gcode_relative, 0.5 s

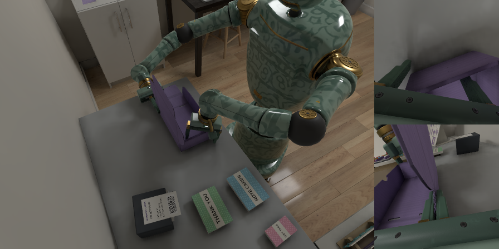R 625 -95 41, -1 97 -24, 100 1 -1, 3. L 535 109 28, 17 0 -99, 84 -53 15, 101. Base. Camera 781 512 799, -24 -52 -82, -89 46 -3

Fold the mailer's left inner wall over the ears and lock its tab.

T1 G91 G1 X0.0 Y0.0 Z0.0 A0.0 B0.0 C0.0 S0.2
T2 G91 G1 X24.2 Y12.8 Z0.1 A10.3 B-7.4 C-29.0 S81.1
